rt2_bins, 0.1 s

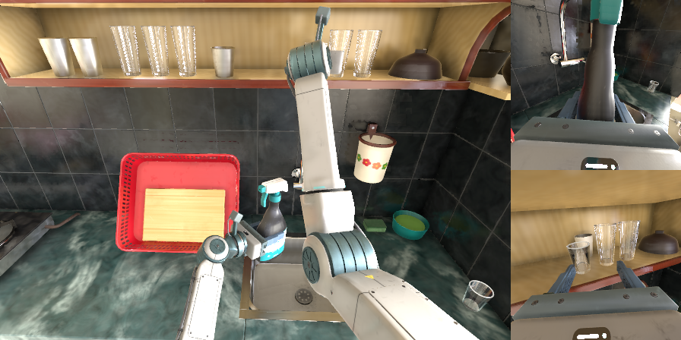R 885 -144 878, 95 -30 -7, -30 -95 0, 78. L 754 -31 415, 63 -76 -17, -77 -64 -1, 56. Head 2 29. Camera 149 4 960, 87 3 -49, 3 -100 0

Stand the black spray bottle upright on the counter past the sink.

0 136 132 127 128 128 134 75 128 128 128 128 128 128 142 128 128
